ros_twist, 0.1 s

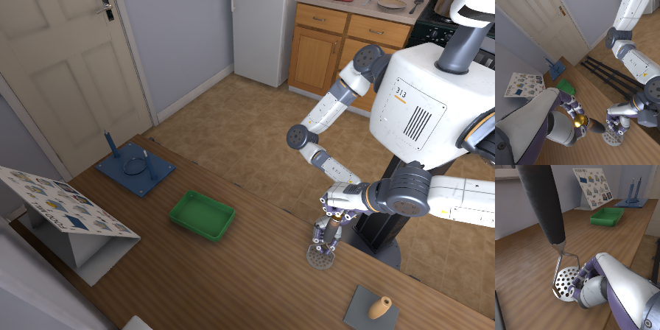R 421 112 14, 42 54 -73, 79 -61 0, 0, tips 20 37 123, 17 54 122, 6 44 72, -10 41 64, -22 39 58. L 441 121 254, 0 0 -100, -34 94 0, 17, tips 16 -30 124, 25 -62 125, 6 -63 125, -10 -42 56, -22 -41 51. Base. Camera 829 372 854, -31 -61 -73, -89 45 0

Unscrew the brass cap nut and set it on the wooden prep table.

right_twist: {linear: {x: 0.000, y: 0.000, z: 0.000}, angular: {x: 0.00, y: 0.00, z: 0.00}}
right_gripper: {position: 0.009}
right_thumb: {thumb_x: 0.000, thumb_y: 0.000, thumb_z: 0.000}
right_index: {index_x: 0.000, index_y: 0.000, index_z: 0.000}
right_middle: {middle_x: 0.000, middle_y: 0.000, middle_z: 0.000}
right_ring: {ring_x: 0.000, ring_y: 0.000, ring_z: 0.000}
right_little: {little_x: 0.000, little_y: 0.000, little_z: 0.000}
left_twist: {linear: {x: 0.000, y: 0.000, z: 0.000}, angular: {x: 0.04, y: -0.02, z: 1.00}}
left_gripper: {position: 0.003}
left_thumb: {thumb_x: -0.010, thumb_y: 0.038, thumb_z: 0.020}
left_index: {index_x: -0.001, index_y: -0.021, index_z: 0.009}
left_middle: {middle_x: 0.004, middle_y: -0.026, middle_z: 0.014}
left_ring: {ring_x: 0.000, ring_y: 0.000, ring_z: 0.000}
left_little: {little_x: 0.000, little_y: 0.000, little_z: 0.000}
cmd_vel: {linear: {x: 0.000, y: 0.000}, angular: {z: 0.00}}
